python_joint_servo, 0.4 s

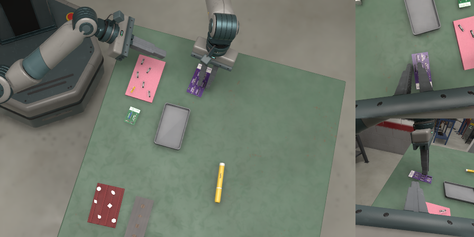R joints 54 -13 -70 104 -160 71 35, 499 381 888, 44 76 -48, 87 -50 0, 0. L joints 48 60 -27 94 -104 101 -22, 614 488 834, 19 -18 -97, -69 -73 0, 16. Torso joints 572. Camera 1167 61 2394, -28 18 -94, 37 93 7
right.servo_j([0.944, -0.224, -1.224, 1.807, -2.788, 1.243, 0.619])
right.gripper.move(0.000)
left.servo_j([0.832, 1.042, -0.467, 1.648, -1.811, 1.764, -0.393])
left.gripper.move(0.016)
torso.move(0.572)

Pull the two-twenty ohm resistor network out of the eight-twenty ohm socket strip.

left.servo_j([0.808, 1.043, -0.469, 1.648, -1.819, 1.740, -0.398])
